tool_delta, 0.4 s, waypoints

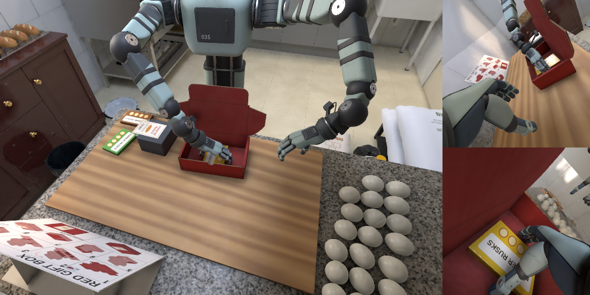R -40 737 612, 3 99 11, 98 0 -20, 81, tips 13 -20 99, 18 97 100, 3 100 100, -11 98 98. L 202 581 496, -15 99 6, 98 14 16, 62, tips 12 -2 105, 18 -77 105, 3 -76 105, -10 -77 102. Base. Camera 1514, -2 75 67, 100 2 0

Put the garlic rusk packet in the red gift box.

R501500494500500500500t500501500i500501500m500498501r500500500 L500500500500500500501t500500500i500500500m500500500r500500500 B500500500
